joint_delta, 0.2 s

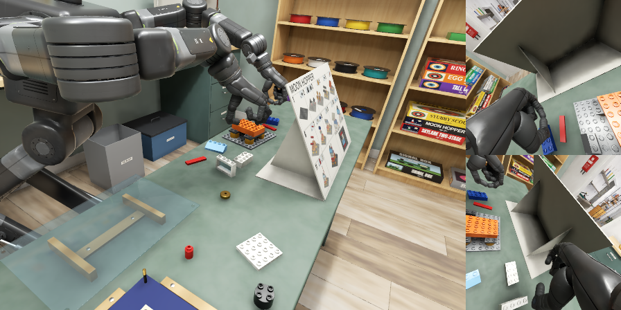R joints 107 42 -95 114 62 -71 67, 532 -101 897, 1 -1 -100, 98 20 0, 24, tips 17 19 106, 16 74 108, 6 43 74, -10 40 66, -22 39 59. L joints 117 42 -120 87 84 -41 35, 642 224 854, 0 0 -100, -96 28 0, 0, tips 17 -39 107, 19 -52 108, 7 -43 74, -10 -40 66, -21 -39 59. Torso joints 191. Base. Camera 492 -760 1173, 1 87 -49, 100 3 8

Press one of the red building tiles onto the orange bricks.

R500500500500501500500499t500500500i500500500m500500499r500500500l501500499 L466523533483578524314500t500496500i500502499m500500500r500500499l500499500
